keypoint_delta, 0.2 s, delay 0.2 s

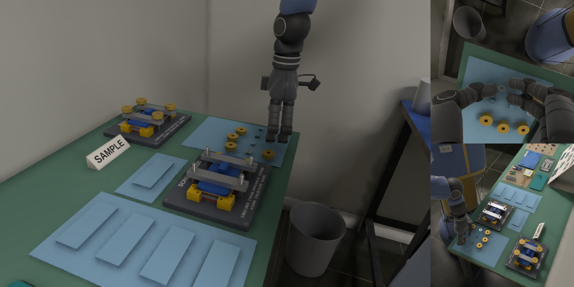R 166 334 634, 0 100 -1, -10 -1 -99, 16, tips 0 -20 159, 15 19 160, -15 18 160. Camera 1157, 2 50 87, 100 -4 0

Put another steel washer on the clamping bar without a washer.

R500507499502500498502500507i500500500m500500500
